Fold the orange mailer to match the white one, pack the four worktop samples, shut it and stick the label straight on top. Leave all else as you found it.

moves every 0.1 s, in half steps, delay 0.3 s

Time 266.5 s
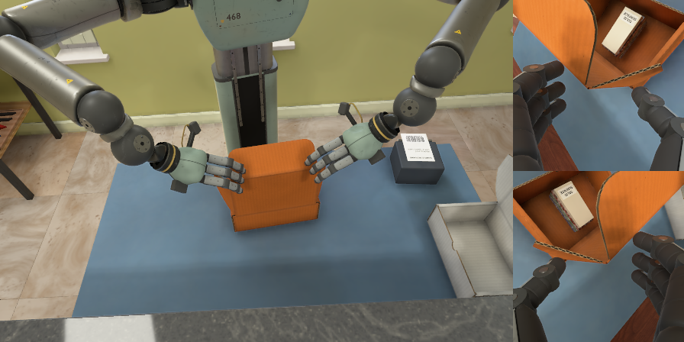C550 R477654375563575520576447463072t500455645i523543647m500544647r477544647e373578406 L535653382434575501562553558072t500546645i523457647m500457646r477456647e622585446

R499510537490518474500 L487508536482482521500
R502508531492516474500 L489508530485484520500
R504510526491516476500t500499500 L490510524485486520500
R505512524488514477500 L490510522484486521500
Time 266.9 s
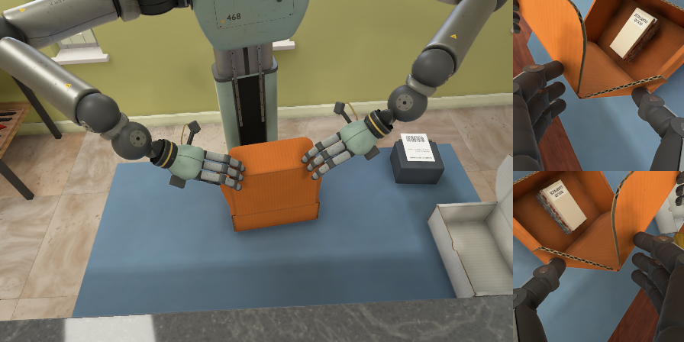C550 R477657381576565506562432460072t500455645i523543647m500544647r477544647e363584418 L533657387426566484548567556072t500546645i523457647m500457646r477456647e629591460

R504512526486512477500 L490510524482486521500
R505510524486512477500 L490510524480488520500
R504510521487510479500 L491510520479490517500
R500512524485508485500 L492512523480492511500
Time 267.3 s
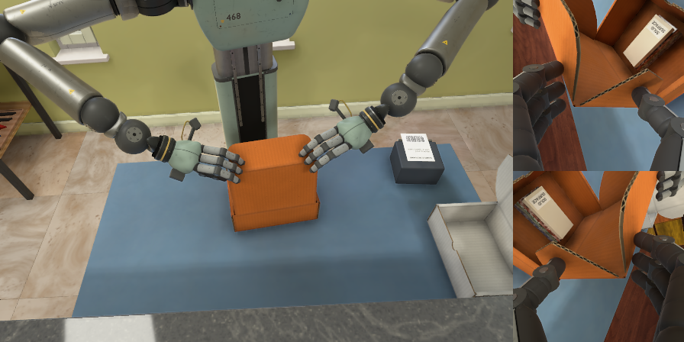C550 R478659386586551493545420461072t500455645i523544647m500544647r477544647e358587428 L530659392420552469532580551072t500546645i523456647m500457646r477456647e633597472

R500514530481504487500 L492512527480496506500t500500501
R498516534480502491500 L492516534479498502500
R497518536481500494500m500499500 L493518536480498500500
R496522540482500496500 L494520539483500499500
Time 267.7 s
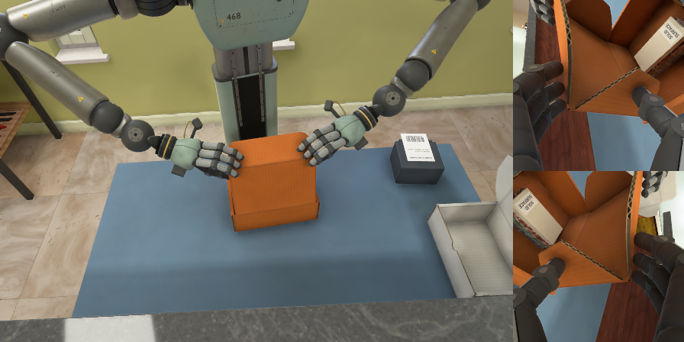C550 R479662390591538483532411468073t500454645i523544647m500545647r477544647e357589432 L528661396418539458522589540072t500546645i523456647m500456646r477456647e634601480

R496526540482500496500m500498500 L494524539483500499500
R497528538481500498500 L495528537481500498500
R495532535481500498500m500497500 L495530535481500498500t500499500
R496534533484500497500 L494532533484500497500m500502500
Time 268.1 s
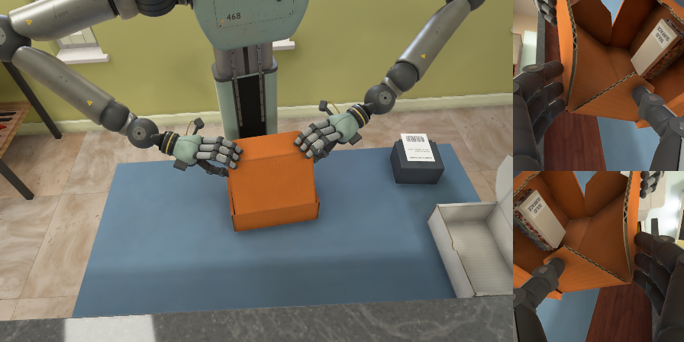C550 R478667399592532477528406483074t500454645i523544647m500546647r477544647e356592433 L527667405419533452523594526074t500546646i523456647m500455646r477456647e634604486

R497534531486500498500m500496500 L495534531486500498500t500499499
R497522521 L498522519
Rm500495500 L499508508m500503500
hold
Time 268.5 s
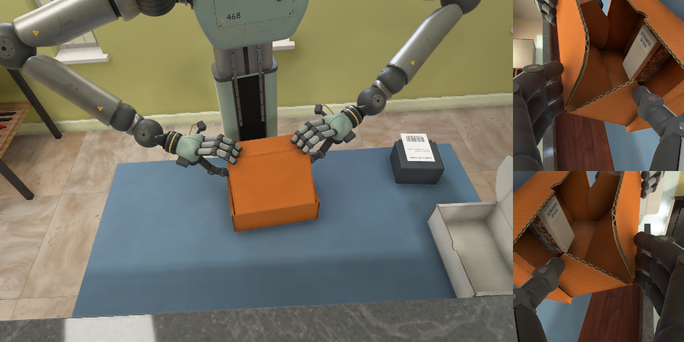C550 R477673405592528474527404493075t500454645i523544647m500546647r477544647e358597431 L526673411419528449524596515073t500546645i523456647m500455646r477456647e633608489

Rm500495500 L500500500500500500500
Rt500498501i500502500m500497500r500502500 L500498500
R496494500m500498500 Lm500504500
R492488499t500498501
R489486500t500498500
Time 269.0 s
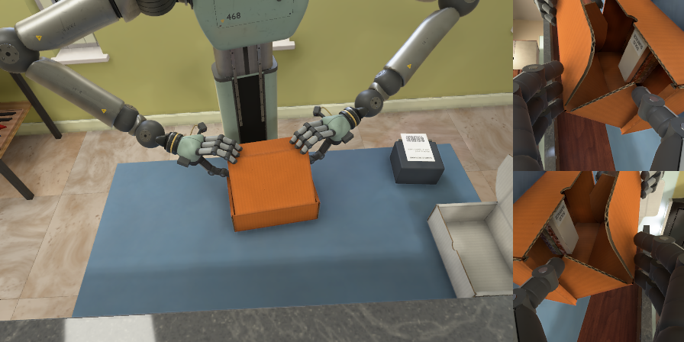C550 R477674406592528474527404494075t500453645i523544647m500545647r477544647e358598431 L526674412419528448524596514073t500546645i523456647m500455646r477456647e633608489

R488480501503500499500t500501500i500499500m500498500r500499500
R476448509529502504500t500505499i500495500m500495500r500495500 Lm500505500
R470412518559502511500m500495500
R504414521575492518500i500495500m500496500r500495500
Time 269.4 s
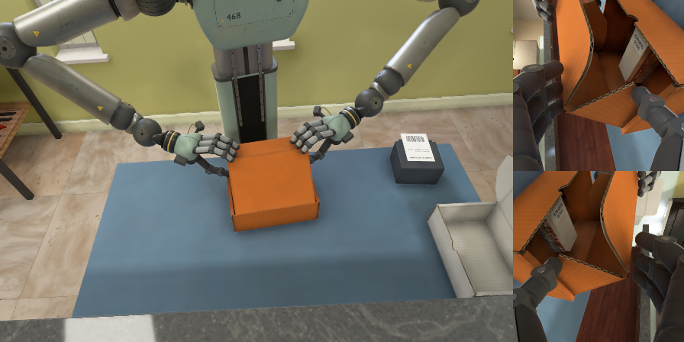C550 R474672405592528474527404493076t500451646i523546647m500544647r477546647e356595434 L526674412419528448524596514073t500545645i523456647m500455646r477456647e633608489

R545438517584480522500t500504500i500496500r500495500 Lt500500501m500505501
R574464506586486529500t500505500 L501502498500500500500m500505501
R593482497578504541500t500501500i500499500m500499500r500499500
R599498498565524546500t500506500i500497500m500496500r500498500 Lm500505500
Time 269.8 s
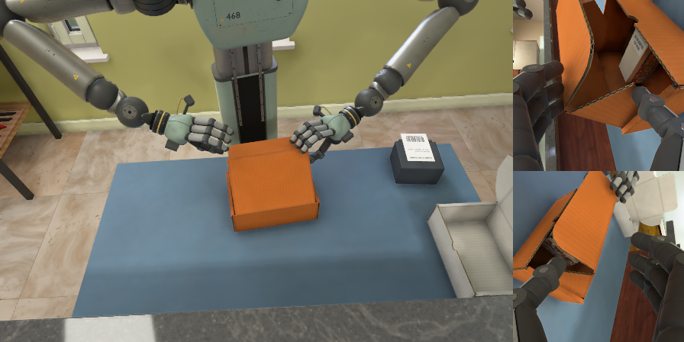C550 R475656410589546498539423450066t500456645i523540647m500539647r477540647e352584442 L526674412419528448524596514072t500545645i523456647m500456647r477456647e633608489

R598510501552542545500t500502500i500499500m500499500r500499500e606510352 Lt500501500i500499500m500505500r500499500
R591526501540556539500t500504500i500498500m500498500r500498500 Lt500503500i500497500m500503500r500497500
R584542498530564531500t500501500i500500499m500501500r500500499 L499500502
R560542493527550518500i500500499 L512490503t500503500
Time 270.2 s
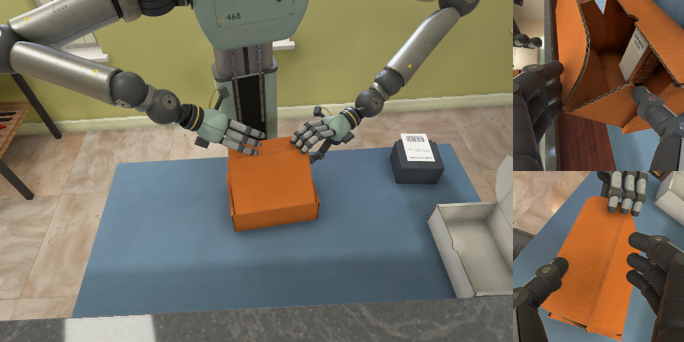C550 R495656410572567515544471415060t500460645i523538647m500537647r477538647e370589410 L526674412419527448524596514074t500546645i523456647m500454647r477456647e633608489

R526530490525524509500i500501500r500501500 L531472505i500500499m500503500r500501500
R503516493518506504500 L555468498510500491500t500499500m500501500r500501500
L580480483526502481500t500493500i500503500m500501500r500504500
R497502503 L575502459537502475500t500488499i500505500m500503499r500506500
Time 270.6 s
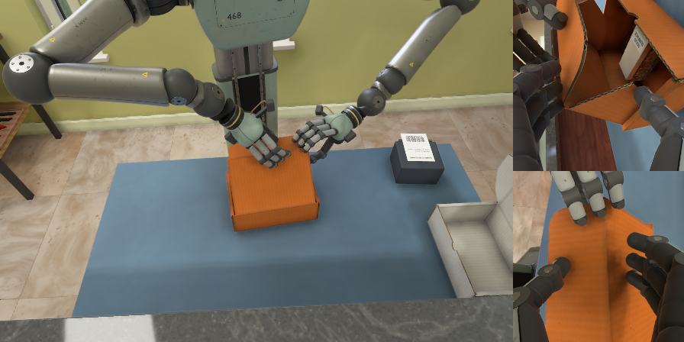C550 R509664408564576508516497401060t500460645i523538646m500537647r477538646e388594395 L530671412419528448524596514075t500548645i523454647m500456647r477454647e634605492

Rr500498500 L548528436540500474500t500500499i500501501m500500499r500501500
R497502501i500499500r500497500 L523544423541500472500t500502500m500499500e489512397
L509548419541500470500i500499500e480508376
Rr500496500 L504546421540498469500t500502500
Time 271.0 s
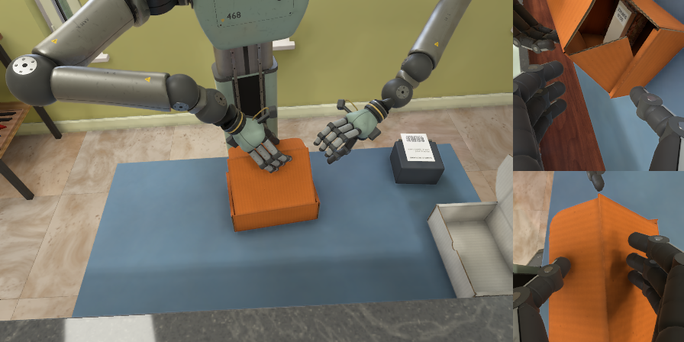C550 R509665407564577510515500401060t500460645i523539646m500538647r477540647e389594395 L545672404425552458539585536066t500541645i523457646m500458646r477458647e636597490

L501548422538498469500
L490550432538496469500
L469552447539496467500
L445554471537496466500
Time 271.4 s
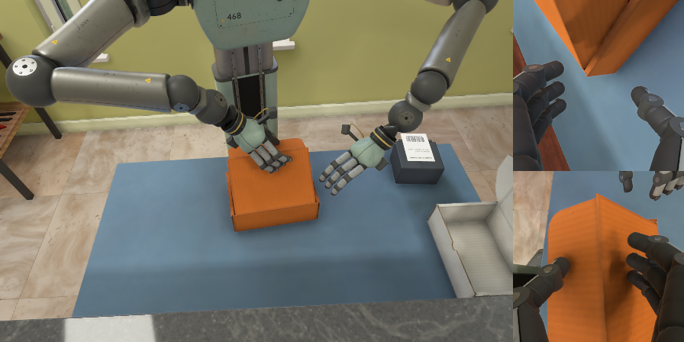C550 R509665407564577510515500401060t500460645i523538647m500538647r477539647e389594395 L547683386440576477554561558072t500545645i523456647m500456647r477456647e629599462

Rr500496500 L428550495534496467500
L440534507525496474500
L472514505512498488500e453498458
L496502505
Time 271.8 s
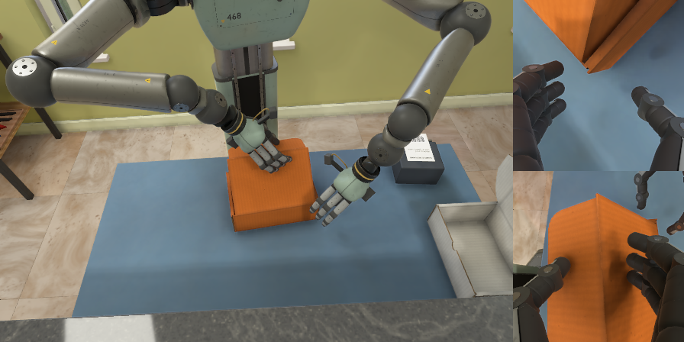C550 R508665407564576510515500401060t500460645i523538647m500538647r477539647e389594395 L535696379462593501563525574072t500545645i523456647m500456647r477456647e609602435

hold
Rr500496500
hold
hold
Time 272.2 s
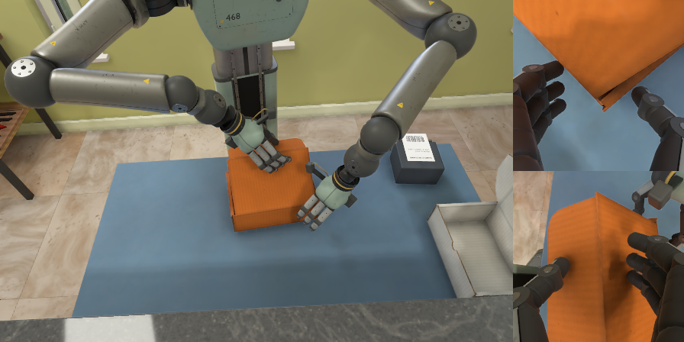C550 R508665407564577510515500401060t500460645i523538647m500538647r477539647e388594395 L533697380465594504563521575072t500545645i523456647m500456647r477456647e604601429

L497496503
Rr500495500
L498498504
hold
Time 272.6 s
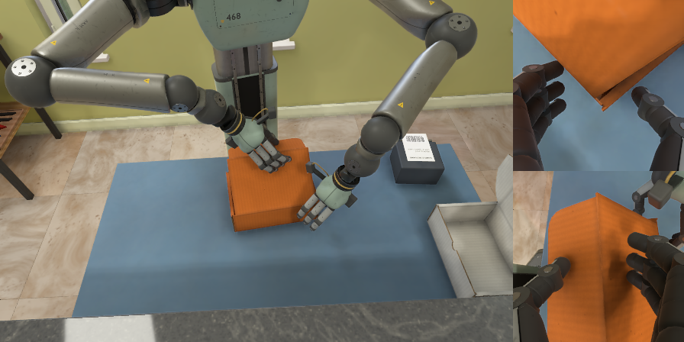C550 R508665407564576510516500401060t500460645i523538647m500538647r477539647e388594395 L533697380465594504563521575072t500545645i523456647m500456647r477456647e604601429

Rr500495499
hold
R502500501498500499500 L500498509
R503502499494500499500 L501498513
R501506498490500498500 L500500515498500499500
R501512498486500498500 L500500515
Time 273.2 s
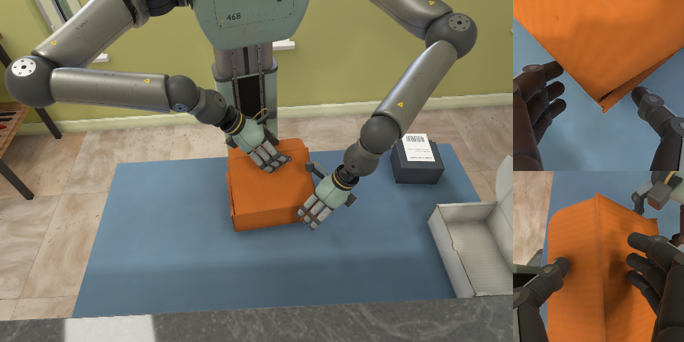C550 R508665407564576510516499401060t500460645i523538647m500538647r477538646e388594395 L533697380465594504563521575072t500545645i523456647m500456647r477456647e604601430

R502516496484500497500
R502516495486500498500
R500518489489500500500r500500501
R502518486494500499500 Li500503500
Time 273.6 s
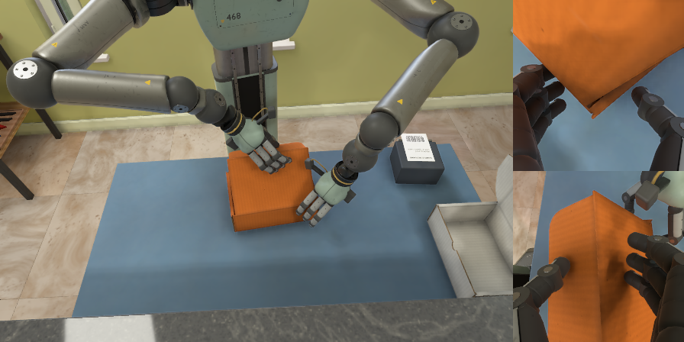C550 R509667406565576503516490402060t500460645i523538647m500538647r477535646e388596396 L533697383465594503563521575072t500545645i523454646m500456647r477456647e606602431

R503518484r500501501 Li500504500
R503518484r500501500
R501522494488502497500t500502500r500502500
R500526511476502496500e492528514 Li500505500
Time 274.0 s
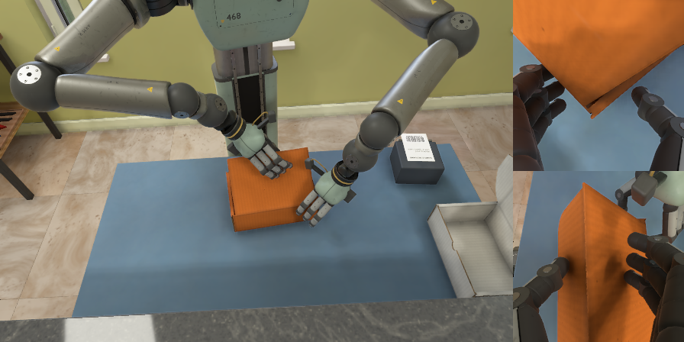C550 R509671404565576500516485402061t500459645i523538647m500538647r477536647e388598396 L533697383465594503563521575072t500545645i523454646m500456647r477456647e606602431

R497530521467500494500r500501500e489534519
R497530523466500494500t500504500e485546528
R498528523464500493500 Li500505501
R497524523467502496500t500504500 Li500506501
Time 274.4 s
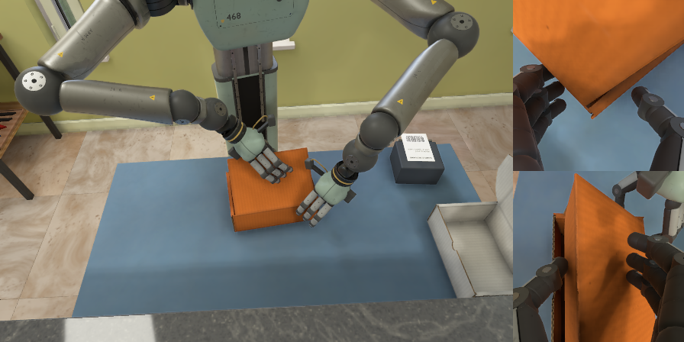C550 R509676405567573489516471406062t500459645i523538647m500538647r477539647e386603399 L533697382465594503563521575072t500545645i523454646m500456647r477456647e605602431

R495516515479502497500r500496500
Rt500503500 Li500506500
Rr500493499
hold
